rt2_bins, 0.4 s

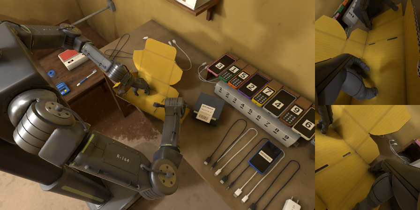R 479 -177 867, -14 4 -99, 88 46 -10, 81, tips 13 -11 103, 17 90 104, 2 96 103, -11 92 102, -23 88 86. L 424 17 868, -4 9 -100, -86 50 8, 37, tips 13 -18 105, 18 -74 106, 3 -61 105, -10 -61 102, -23 -63 92. Base. Camera 167 -533 1668, 29 46 -84, 77 -64 -9

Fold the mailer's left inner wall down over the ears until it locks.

0 97 128 128 128 128 103 25 128 128 128 128 128 128 129 124 129 129 127 129 128 128 128 116 131 128 127 129 103 153 128 128 128 128 136 128 128 128 128 128 128 128 128 128 128 128 128 128
